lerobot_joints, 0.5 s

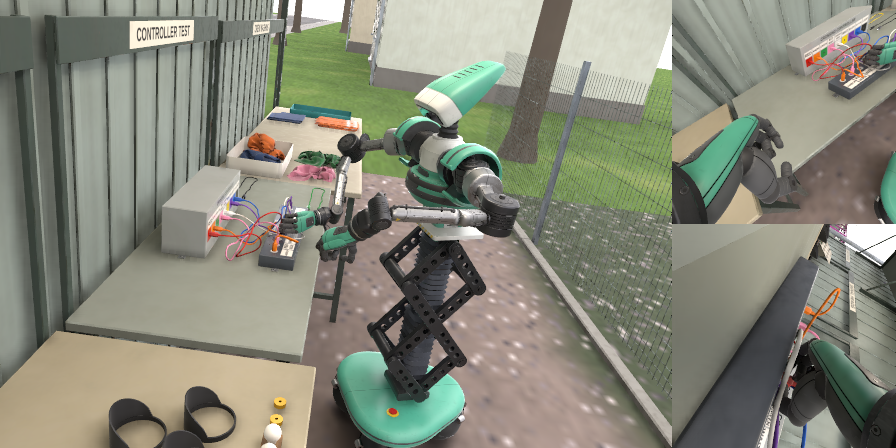R joints 70 51 -116 108 -44 -61 45, 532 -182 889, 87 -44 -21, 46 89 4, 4, tips 18 34 106, 18 61 108, 6 44 74, -10 40 66, -21 39 60. L joints 78 80 -74 82 120 -66 -29, 487 406 1041, -16 -25 -95, -86 51 1, 12, tips 17 -28 106, 17 -66 108, 7 -44 74, -9 -40 66, -21 -39 60. Torso joints 314. Base. Camera 896 1628 1646, -29 -89 -36, -96 25 13
{"right_j1.pos": 69.6, "right_j2.pos": 50.5, "right_j3.pos": -115.9, "right_j4.pos": 107.5, "right_j5.pos": -43.5, "right_j6.pos": -61.2, "right_j7.pos": 44.6, "right_grip.pos": 4, "right_thumb_x.pos": 17.7, "right_thumb_y.pos": 33.6, "right_thumb_z.pos": 106.0, "right_index_x.pos": 18.0, "right_index_y.pos": 60.8, "right_index_z.pos": 107.9, "right_middle_x.pos": 6.4, "right_middle_y.pos": 44.1, "right_middle_z.pos": 74.3, "right_ring_x.pos": -9.8, "right_ring_y.pos": 40.4, "right_ring_z.pos": 66.1, "right_little_x.pos": -21.2, "right_little_y.pos": 39.0, "right_little_z.pos": 59.7, "left_j1.pos": 77.5, "left_j2.pos": 79.8, "left_j3.pos": -73.7, "left_j4.pos": 82.4, "left_j5.pos": 119.7, "left_j6.pos": -66.0, "left_j7.pos": -29.4, "left_grip.pos": 13, "left_thumb_x.pos": 17.2, "left_thumb_y.pos": -27.9, "left_thumb_z.pos": 106.2, "left_index_x.pos": 17.3, "left_index_y.pos": -66.3, "left_index_z.pos": 107.5, "left_middle_x.pos": 6.6, "left_middle_y.pos": -43.6, "left_middle_z.pos": 74.4, "left_ring_x.pos": -9.4, "left_ring_y.pos": -40.3, "left_ring_z.pos": 66.3, "left_little_x.pos": -21.4, "left_little_y.pos": -38.7, "left_little_z.pos": 59.7, "t1.pos": 314.4, "forward.pos": 0.0, "left.pos": 0.0, "turn_left.pos": 0.0}

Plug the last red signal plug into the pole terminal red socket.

{"right_j1.pos": 69.6, "right_j2.pos": 50.5, "right_j3.pos": -115.9, "right_j4.pos": 107.5, "right_j5.pos": -43.5, "right_j6.pos": -61.2, "right_j7.pos": 44.7, "right_grip.pos": 0, "right_thumb_x.pos": 21.1, "right_thumb_y.pos": 58.1, "right_thumb_z.pos": 90.9, "right_index_x.pos": 23.4, "right_index_y.pos": 35.4, "right_index_z.pos": 91.2, "right_middle_x.pos": 6.4, "right_middle_y.pos": 43.6, "right_middle_z.pos": 69.0, "right_ring_x.pos": -9.7, "right_ring_y.pos": 40.3, "right_ring_z.pos": 60.9, "right_little_x.pos": -20.2, "right_little_y.pos": 40.0, "right_little_z.pos": 54.9, "left_j1.pos": 77.5, "left_j2.pos": 79.8, "left_j3.pos": -73.7, "left_j4.pos": 82.4, "left_j5.pos": 119.8, "left_j6.pos": -66.0, "left_j7.pos": -29.4, "left_grip.pos": 13, "left_thumb_x.pos": 17.4, "left_thumb_y.pos": -27.5, "left_thumb_z.pos": 106.1, "left_index_x.pos": 17.9, "left_index_y.pos": -66.4, "left_index_z.pos": 107.3, "left_middle_x.pos": 6.6, "left_middle_y.pos": -43.7, "left_middle_z.pos": 74.6, "left_ring_x.pos": -9.5, "left_ring_y.pos": -40.4, "left_ring_z.pos": 65.8, "left_little_x.pos": -21.2, "left_little_y.pos": -39.2, "left_little_z.pos": 59.5, "t1.pos": 314.4, "forward.pos": 0.0, "left.pos": 0.0, "turn_left.pos": 0.0}
